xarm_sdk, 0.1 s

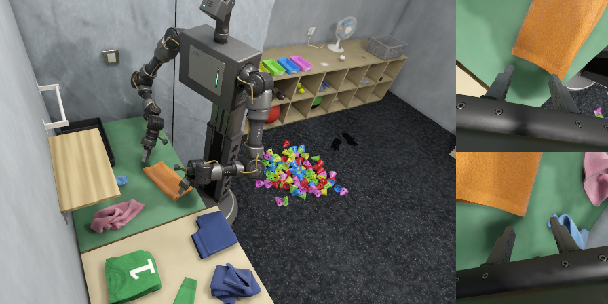R 387 -149 851, 50 17 -85, 71 47 52, 57. L 374 148 852, 7 -28 -96, -98 -20 -1, 57. Base. Camera 1062 802 2058, -61 -39 -69, -64 75 15
right.set_servo_cartesian([387.3, -148.9, 850.9, 148.5, 6.4, 119.4])
right.set_gripper_position(439)
left.set_servo_cartesian([374.0, 148.5, 851.8, -179.3, -16.7, -78.6])
left.set_gripper_position(444)
base.move(0.0, 0.0, 0.0)

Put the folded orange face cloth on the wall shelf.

right.set_servo_cartesian([403.1, -148.9, 848.7, 148.4, 9.3, 127.4])
right.set_gripper_position(462)
left.set_servo_cartesian([383.3, 149.7, 851.5, -187.3, -18.2, -72.7])
left.set_gripper_position(467)
